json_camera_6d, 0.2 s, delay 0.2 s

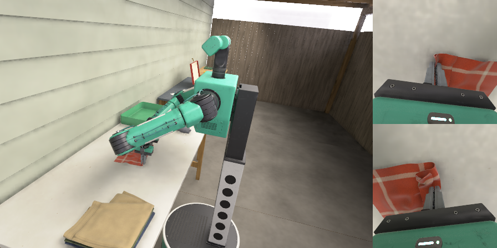R -267 183 1593, -15 90 40, 98 19 -7, 2. L -283 250 1437, -13 90 40, -98 -19 9, 4. Base. Camera 845, 10 -91 -40
{"right": {"position": [-0.267, 0.183, 1.593], "rotation": [0.139, -0.385, 0.912, 0.979, 0.191, -0.069], "gripper": 0.002}, "left": {"position": [-0.283, 0.250, 1.437], "rotation": [-0.158, 0.383, -0.910, -0.978, -0.186, 0.092], "gripper": 0.004}, "base": [0.000, 0.000, 0.000]}

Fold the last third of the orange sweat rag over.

{"right": {"position": [-0.270, 0.178, 1.593], "rotation": [0.149, -0.394, 0.907, 0.985, 0.139, -0.101], "gripper": 0.000}, "left": {"position": [-0.286, 0.246, 1.435], "rotation": [-0.158, 0.386, -0.909, -0.983, -0.145, 0.110], "gripper": 0.006}, "base": [0.000, 0.000, 0.000]}
